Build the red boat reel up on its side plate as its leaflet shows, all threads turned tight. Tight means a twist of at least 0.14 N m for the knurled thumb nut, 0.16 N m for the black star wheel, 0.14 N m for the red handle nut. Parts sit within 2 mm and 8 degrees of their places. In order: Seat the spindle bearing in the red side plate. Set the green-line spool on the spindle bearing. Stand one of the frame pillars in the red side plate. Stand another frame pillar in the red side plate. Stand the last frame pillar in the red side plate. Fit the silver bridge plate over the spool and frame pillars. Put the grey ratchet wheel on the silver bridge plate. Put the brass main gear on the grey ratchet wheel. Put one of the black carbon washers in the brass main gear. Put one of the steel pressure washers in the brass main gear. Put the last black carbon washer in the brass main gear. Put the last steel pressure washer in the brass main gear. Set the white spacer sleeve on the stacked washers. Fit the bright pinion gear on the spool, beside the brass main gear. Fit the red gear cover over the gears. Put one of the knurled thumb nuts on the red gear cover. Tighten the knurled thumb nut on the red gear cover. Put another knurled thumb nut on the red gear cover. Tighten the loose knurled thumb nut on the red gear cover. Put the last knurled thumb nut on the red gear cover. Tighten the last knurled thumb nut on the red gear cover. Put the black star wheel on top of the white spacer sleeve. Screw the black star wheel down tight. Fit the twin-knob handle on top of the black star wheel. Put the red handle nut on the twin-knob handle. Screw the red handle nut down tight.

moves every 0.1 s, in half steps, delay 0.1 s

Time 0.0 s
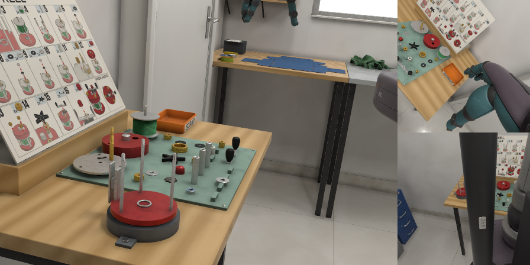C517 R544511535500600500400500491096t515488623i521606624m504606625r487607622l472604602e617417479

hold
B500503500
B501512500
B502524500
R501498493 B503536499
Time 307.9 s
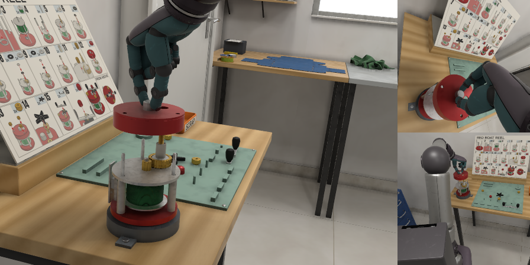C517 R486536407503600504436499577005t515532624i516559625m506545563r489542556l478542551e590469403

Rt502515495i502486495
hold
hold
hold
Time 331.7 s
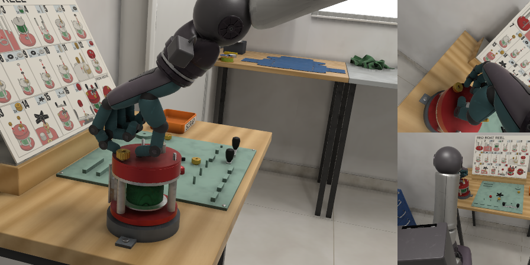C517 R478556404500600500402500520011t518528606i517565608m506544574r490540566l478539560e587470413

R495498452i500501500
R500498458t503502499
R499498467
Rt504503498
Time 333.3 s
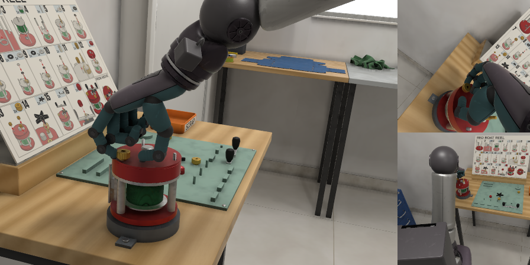C517 R481556400499600500402499519014t517528606i517571609m506544574r490540566l478539560e590469410

R462500501
R462500479i500499500
R478500460i500501500
R497498452t501500500
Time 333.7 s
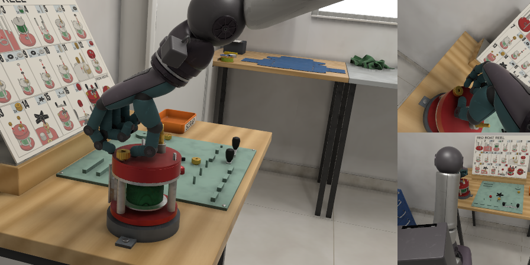C517 R477557403500600500402500520011t517528606i518565607m506544574r490540566l478539560e586471413

R516498453t504502500
R528498466
R538498496t504503498
R542498523t500501499
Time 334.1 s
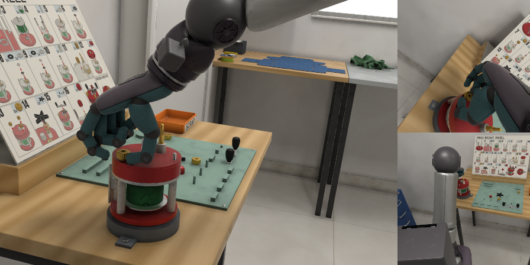C517 R477557397499600500402499520012t518528607i518566607m506544574r490540566l478539560e586471410

R527498541t499500500
R508498551
R488500551i499495499
R473500535i500493498
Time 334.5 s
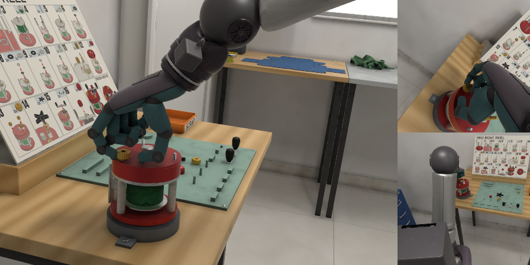C517 R481556400499600500402499519014t518529606i517571609m506544574r490540566l478539560e589469411

R462500504
R463500480i500499500
R479500462i500501501
R497498452
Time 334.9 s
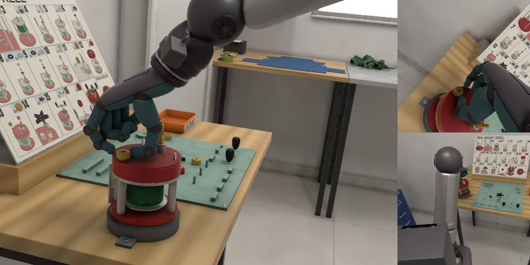C517 R477557403500600500402500520011t517528607i518565607m506544574r490540566l478539560e585471412

R516498453t503502499
R528498463t506502498
R538498496t504503498
R541498521t501501500
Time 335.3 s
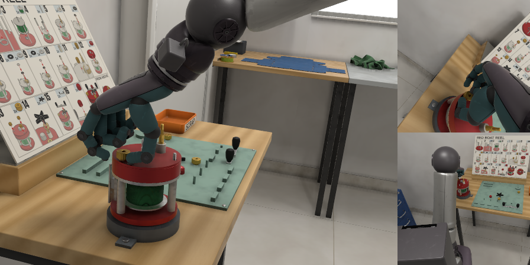C517 R477557397499600500402499520012t517528607i518566608m506544574r490540566l478539560e586471410

R528498543t499500500
R508498551i500499499
R490500552i499495498
R474500534i500492497
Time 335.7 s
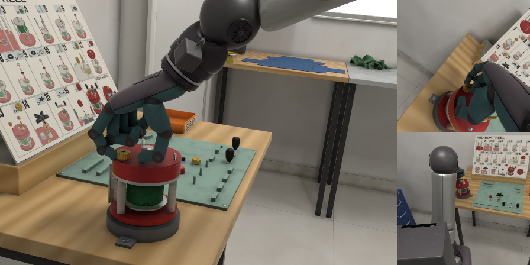C517 R481557400499600500402499519014t518529606i517571610m506544574r490540566l478539560e590469410

R462498501i500497499
R462500479e462518504
R478500460i500501500
R497498452
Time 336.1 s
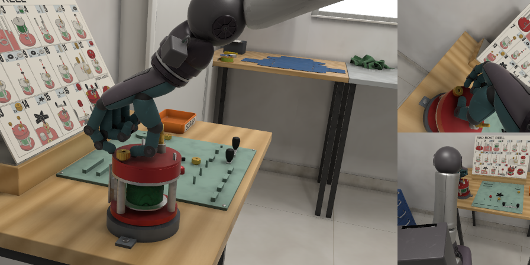C517 R477557403500600500402500520011t517528606i518565607m506544574r490540566l478539560e586471412

R516498453
R528498463t506502499
R537498495
R541498521t501501500
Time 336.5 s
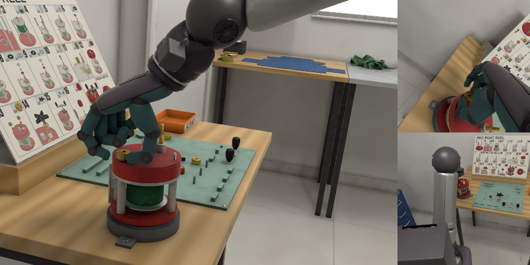C517 R477557397499600500402499520012t517528606i518566607m506544574r490540566l478539560e586471410

R527498541t499500500
R508498551i500499500
R490502552
R474500537i500493499
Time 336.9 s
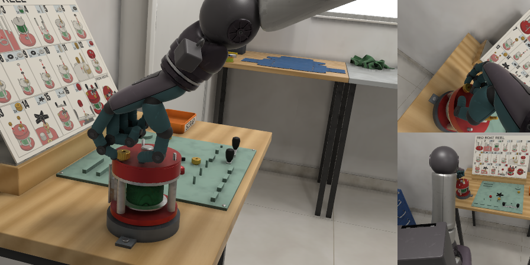C517 R481556400499600500402499519014t518529606i517571609m506544574r490540566l478539560e589469410

R463500503
R462500479i500499500
R478500460i500501500
R497498452
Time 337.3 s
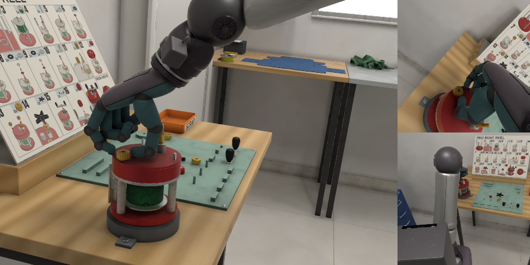C517 R477557403500600500402500520011t517528606i518565608m506544574r490540566l478539560e586471412

R514498455
R528498463t506502499
R538498496t504502499
R542498523t501501500
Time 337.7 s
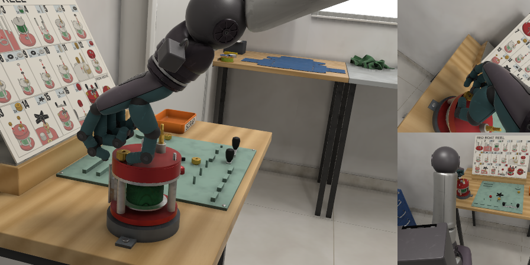C517 R477557397499600500402499520012t517528606i518566608m506544574r490540566l478539560e586471409

R528496543t499500500
R508498551
R490500552i500495499
R473500535i500492498
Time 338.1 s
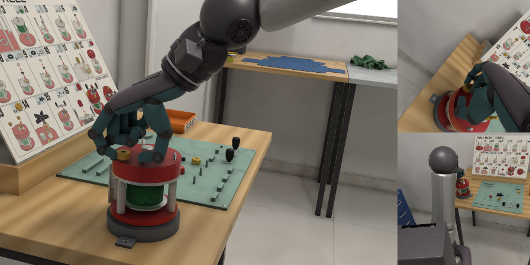C517 R481557400499600500402499519014t518529606i517572609m506544574r490540566l478539560e590469410

R462500504i500497499
R462500479
R478500460i500501500e475510494
R496498453
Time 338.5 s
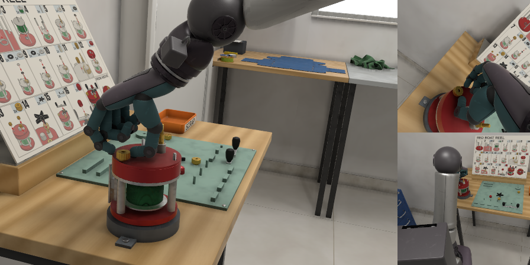C517 R477557403500600500402500520011t517528606i518565608m506544574r490540566l478539560e586471412

R514498458
R526498469t506502499
R527498499t504502498
R525498520t501501499
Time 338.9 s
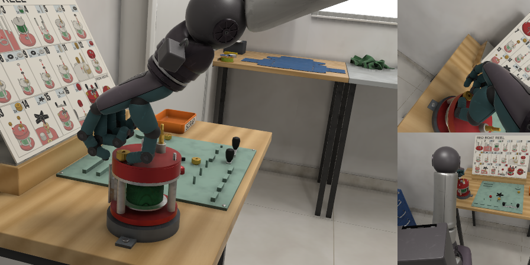C517 R477557397499600500402499520012t517528607i518565608m506544574r490540566l478539560e586471410

R511498526t499500500
R499498518
R493498513
R496498507
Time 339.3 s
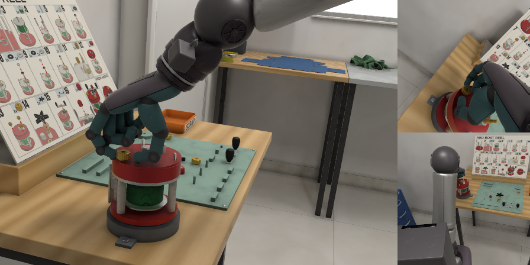C517 R479557399499600500402499520012t518529606i518567608m506544574r490540566l478539560e588470410

hold
hold
R508500509
R511500517
R503500525
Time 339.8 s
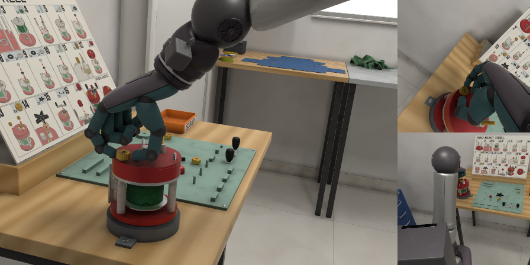C517 R479557400500600500402500520011t518529606i518566608m506544574r490540566l478539560e587470411

R487498524
R473498507
R470498484
R480500463
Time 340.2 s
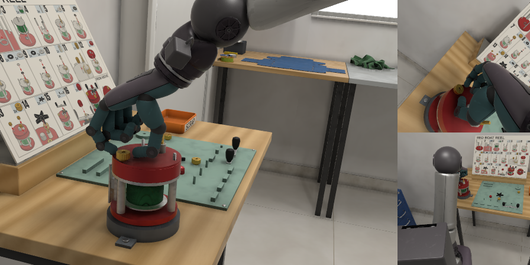C517 R478557404500600500402500520011t518529606i518566608m506544574r490540566l478539560e587471412

R497498452
R516498453
R530498462t507502499
R538500493
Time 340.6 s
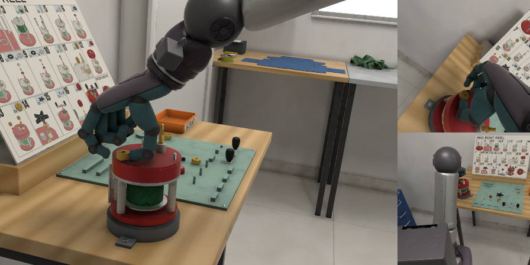C517 R477557399499600500402500520013t515527607i518566608m506544574r490540566l478539560e585471410

R541498521t501501500
R528498543t499500500
R508498551
R488500554
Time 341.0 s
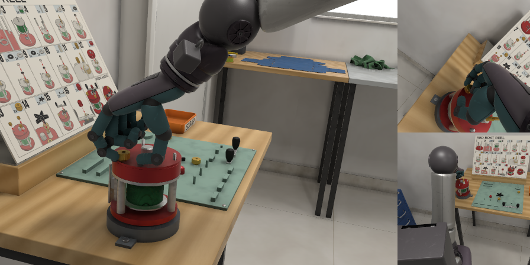C517 R481557397499600500402499519013t518529606i518570609m506544574r490540566l478539560e589469409

R474500537i500493498
R462500504
R462500479i500499500
R478500460
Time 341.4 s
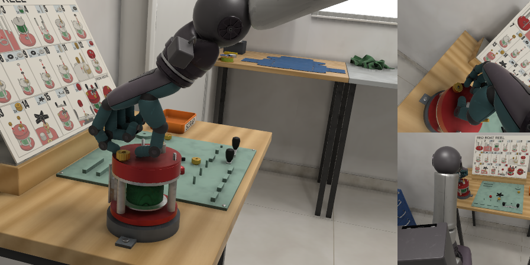C517 R478557404500600500402500520011t517528606i517565608m506544574r490540566l478539560e587470412

R497498452i500501500
R516498453
R528498463t506502499
R537498495e531486500
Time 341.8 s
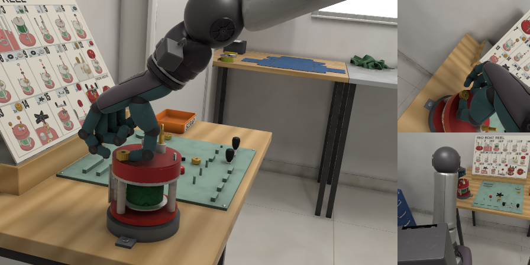C517 R477557398500600500402500520013t515527607i518566608m506544574r490540566l478539560e585471410

R541498521t501501500
R528498543t499500500
R508500551i500499500
R490502552i500495499
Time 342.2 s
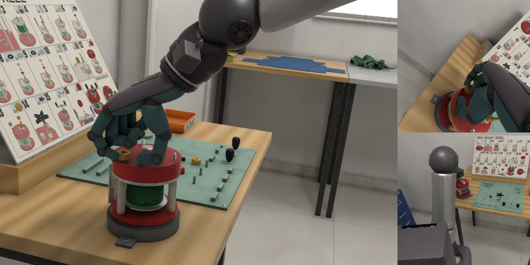C517 R481557398499600500402499519013t518529607i518570609m506544574r490540566l478539560e589469410

R474500534i500493498
R462498501i500497499
R462500479i500499500
R478498460i500501500
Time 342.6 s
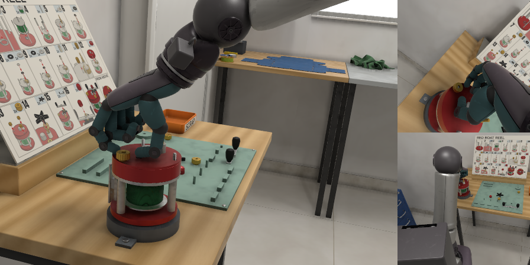C517 R478557404500600500402500520011t517528606i518565607m506544574r490540566l478539560e587470412

R497498452
R516498453
R528498463t506502498
R537500495
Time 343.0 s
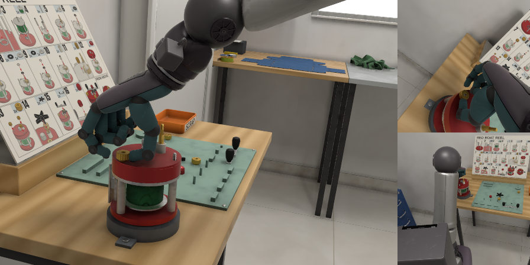C517 R477557398499600500402500520013t515527607i518566607m506544574r490540566l478539560e585471410

R540498523t501501500
R528498543
R508498551i500499500
R490500552t499500500
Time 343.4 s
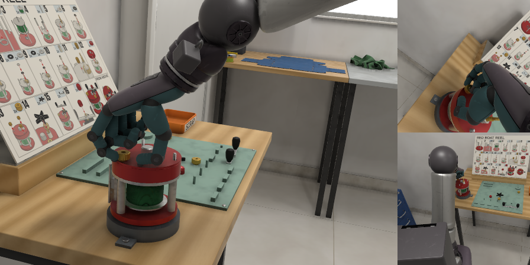C517 R481557398499600500402499519013t518529606i518570608m506544574r490540566l478539560e589469409

R474500534i500493499
R462498504
R462500479i500499500
R478500460
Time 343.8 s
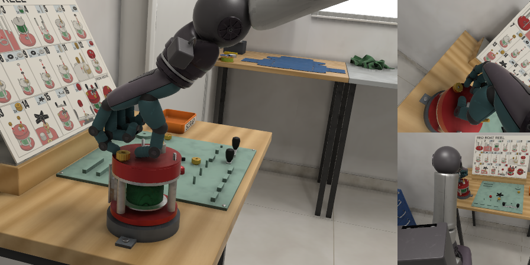C517 R478557404500600500402500520011t517529606i517565608m506544574r490540566l478539560e587470412

R497498452i500501500
R516498453
R528498463t506502499
R537498495t505502499
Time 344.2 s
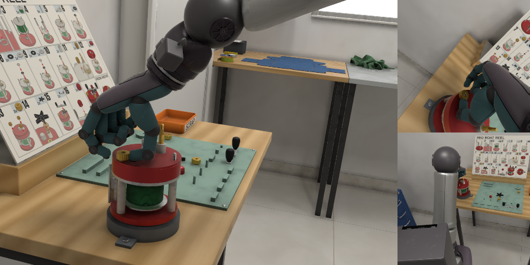C517 R477557399500600500402500520013t514527607i518566608m506544574r490540566l478539560e585471410

R541498521t501500500
R528498543
R508498551
R490500552t499500500i500495499
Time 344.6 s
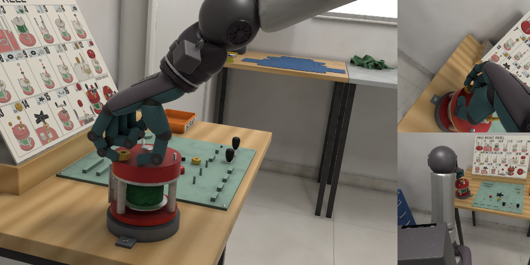C517 R481557397499600500402499519013t518529607i518570609m506544574r490540566l478539560e589469409

R474500534i500493498e474514523
R463500503
R462500479i500500499
R478500460i500501500
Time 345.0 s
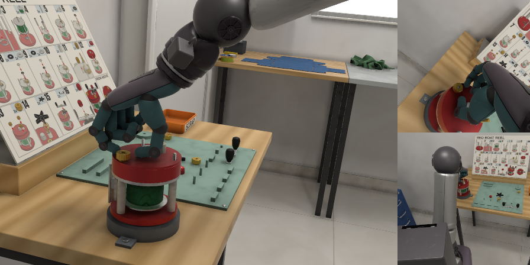C517 R478557404500600500402500520011t517528607i518565608m506544574r490540566l478539560e587470412

R496498453
R516498453
R528498463t507502498
R537498489t507502498
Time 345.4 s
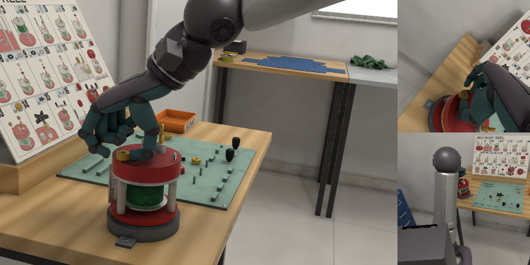C517 R477557399500600500402500520013t513527608i518566607m506544574r490540566l478539560e585471410

R541498521t502501499
R528498543t499500500
R510498552
R488500554i500495499
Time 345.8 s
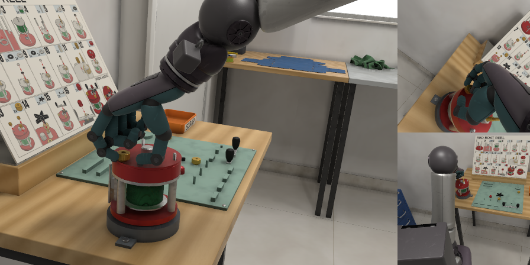C517 R481557397499600500402499519013t519529606i518570609m506544574r490540566l478539560e589469409

R473500535i500492498
R462500504i500497499
R463500480
R479500462i500501500
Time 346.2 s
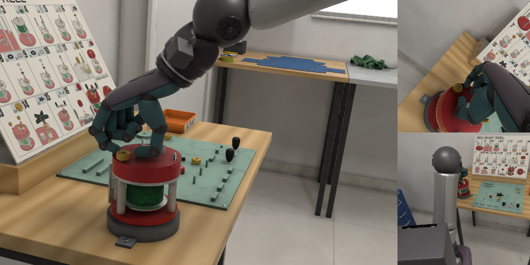C517 R478557404500600500402500520011t517528606i518564607m506544574r490540566l478539560e587470412

R497498452
R516498453t503501500
R531498461t507501500
R537496486
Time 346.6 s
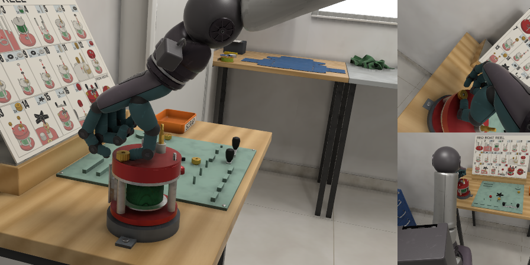C517 R477557400500600500402500520012t512527607i518565607m506544574r490540566l478539560e585471410

R540498520t502501500
R527498541t499500500
R510500552
R490500552i500495499
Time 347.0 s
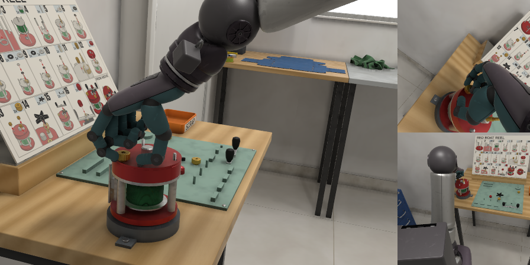C517 R481557398499600500402499519013t519529606i518570609m506544574r490540566l478539560e589469408

R476500538i500493498
R462498504
R462500479i500499500
R478500460i500501500e475510494
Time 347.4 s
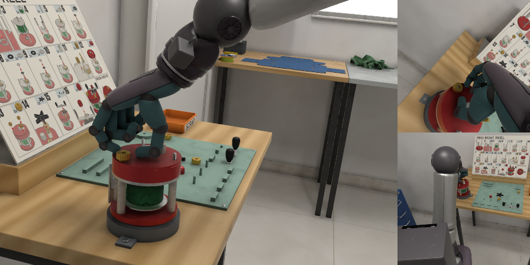C517 R478557404500600500402500520011t517528606i518565607m506544574r490540566l478539560e587470411

R495498452
R502498456
R500498463t507502499
Rt508503498
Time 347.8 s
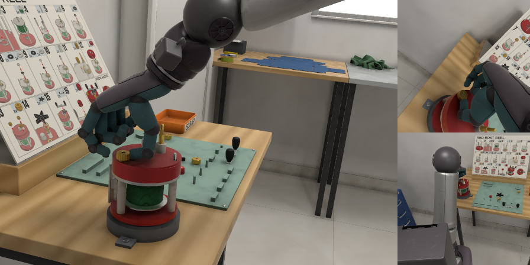C517 R477557400500600500402500520013t512527608i518566607m506544574r490540566l478539560e585471410

Rt503501499
Rt499500500
hold
hold
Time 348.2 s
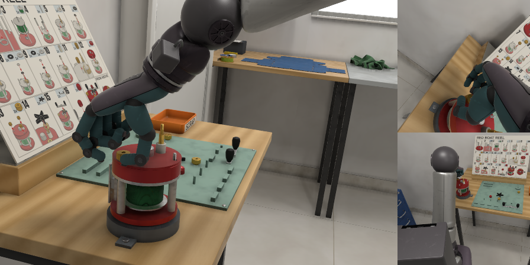C517 R476557396500600500402500520011t519529606i518566607m506544574r490540566l478539560e584471409

hold
R517500497
R533498499
R542498509
